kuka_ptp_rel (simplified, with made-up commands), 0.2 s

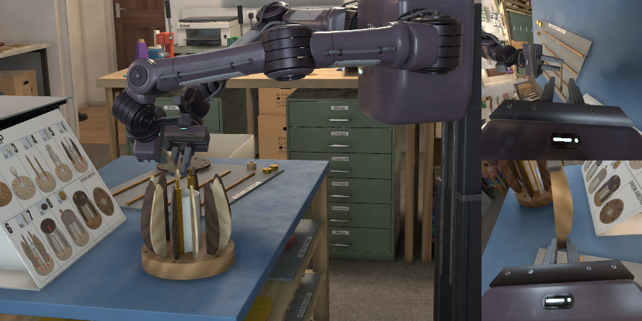R joints 96 58 -121 98 -16 23 -111, 558 -138 108, 28 73 -62, 94 -35 0, 17. L joints 92 13 -107 48 -51 62 125, 596 -35 179, -28 -76 -59, 20 55 -81, 26. Torso joints 772. Base. Camera 668 1697 574, -14 -96 -24, -99 15 -4

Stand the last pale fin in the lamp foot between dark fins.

R: GRIP(0.0)
L: PTP_REL {A1 -1.72, A2 -0.96, A3 1.49, A4 0.39, A5 0.49, A6 -2.49, A7 0.48}
